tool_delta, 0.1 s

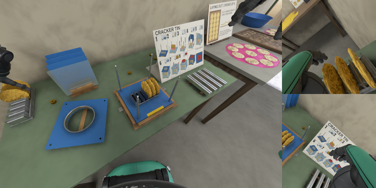R 331 103 333, -1 100 0, -59 -1 81, 96, tips 15 -12 123, 21 106 124, 4 106 125, -13 107 122, -28 104 102. L -622 400 302, 0 100 1, 83 0 56, 96, tips 16 18 120, 21 -112 121, 4 -112 122, -12 -113 118, -28 -110 98. Base. Head -7 42. Camera 473, 2 78 62, 100 -2 0

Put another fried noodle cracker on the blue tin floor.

R500500500 L499500513500500500500t500500500i500499500m500499500r500500500l500501500 B500500500 E500499
